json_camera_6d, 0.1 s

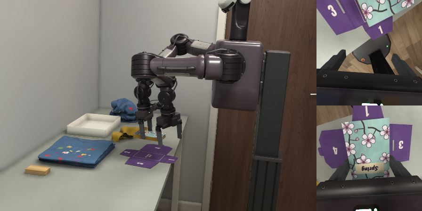R -57 139 1805, 9 98 17, -33 19 -93, 89. L 55 159 1690, 8 96 27, 76 -24 61, 110. Base. Camera 636, 5 -98 -21
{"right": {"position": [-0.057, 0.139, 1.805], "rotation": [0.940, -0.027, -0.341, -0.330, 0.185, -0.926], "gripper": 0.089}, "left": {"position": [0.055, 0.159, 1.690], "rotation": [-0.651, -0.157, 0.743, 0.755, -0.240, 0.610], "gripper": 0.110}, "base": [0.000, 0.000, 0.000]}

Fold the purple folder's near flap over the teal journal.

{"right": {"position": [-0.057, 0.139, 1.805], "rotation": [0.940, -0.029, -0.341, -0.330, 0.187, -0.925], "gripper": 0.080}, "left": {"position": [0.055, 0.165, 1.693], "rotation": [-0.623, -0.175, 0.763, 0.782, -0.163, 0.601], "gripper": 0.110}, "base": [0.000, 0.000, 0.000]}
